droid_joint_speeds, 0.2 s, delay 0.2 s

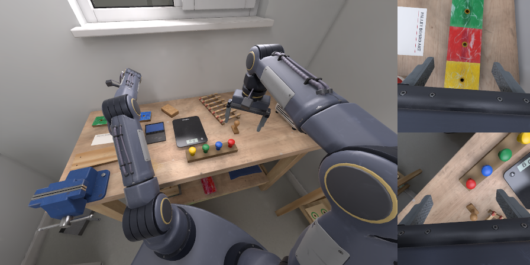R joints -54 36 -25 63 -2 94 32, 445 24 225, 0 0 -100, 0 100 0, 110. L joints 31 45 -10 38 -44 83 -91, 441 700 85, -31 48 -82, 84 54 0, 100. Torso joints 443. Base. Camera 45 33 576, 62 26 -74, 39 -92 0

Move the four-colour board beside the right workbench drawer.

[0.00, 0.00, 0.00, 0.00, 0.00, 0.00, 0.00, 0.00, 0.11, 0.04, 0.00, 0.09, 0.01, -0.19, -0.01, 0.09, 0.000, 0.000, 0.000, 0.00]
